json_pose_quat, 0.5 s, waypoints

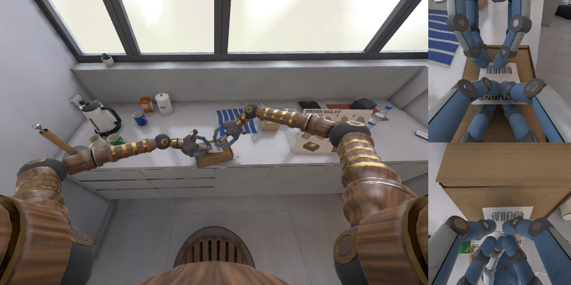R 677 -24 111, -20 65 -74, -83 29 48, 20, tips 0 -21 180, 19 0 179, 0 19 179, -19 0 179. L 643 37 102, 25 -81 -53, -56 -57 61, 2, tips 0 11 178, 11 0 178, 1 -11 178, -10 0 179. Base. Head 0 52. Camera 113 1 828, 62 0 -79, 0 -100 0
{"right": {"position": [0.677, -0.024, 0.111], "rotation": [0.088, -0.480, 0.799, 0.351], "gripper": 0.020, "thumb": [0.000, -0.021, 0.180], "index": [0.019, 0.000, 0.179], "middle": [0.000, 0.019, 0.179], "ring": [-0.019, 0.000, 0.179]}, "left": {"position": [0.643, 0.037, 0.102], "rotation": [0.417, 0.849, -0.206, 0.249], "gripper": 0.002, "thumb": [0.000, 0.011, 0.178], "index": [0.011, 0.000, 0.178], "middle": [0.001, -0.011, 0.178], "ring": [-0.010, 0.000, 0.179]}, "base": [0.000, 0.000, 0.000], "head": [-0.001, 0.900]}

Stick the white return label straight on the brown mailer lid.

{"right": {"position": [0.675, -0.021, 0.093], "rotation": [0.088, -0.479, 0.799, 0.352], "gripper": 0.018, "thumb": [0.000, -0.019, 0.179], "index": [0.018, 0.000, 0.179], "middle": [0.000, 0.018, 0.179], "ring": [-0.018, 0.000, 0.179]}, "left": {"gripper": 0.000, "thumb": [0.000, 0.001, 0.172], "index": [-0.004, -0.002, 0.169], "middle": [-0.001, 0.006, 0.168], "ring": [0.011, 0.000, 0.165]}}
